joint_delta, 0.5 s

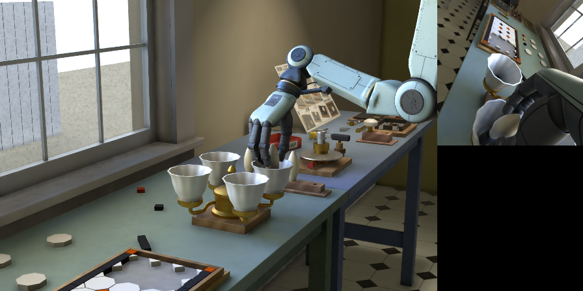R joints 49 2 105 37 -99 -76, 423 -209 960, 1 -1 -100, 82 58 0, 37, tips 19 28 149, 30 84 150, 8 84 150, -14 48 79. Torso joints 819. Base. Camera 712 1388 1377, -9 -97 -23, -100 10 0

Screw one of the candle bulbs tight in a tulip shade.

R479580402508362299501t500499500i500500500m500500500r500500500 B500500500
